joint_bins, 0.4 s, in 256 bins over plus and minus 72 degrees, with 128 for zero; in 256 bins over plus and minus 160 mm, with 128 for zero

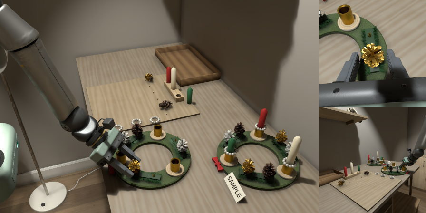R joints 19 24 5 139 31 -36 -14, 495 -182 942, 62 -45 -65, -59 -81 0, 47. Torso joints 539. Camera 387 -767 1572, 26 78 -57, 94 -33 -1

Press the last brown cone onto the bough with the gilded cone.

127 124 127 129 131 131 126 109 128
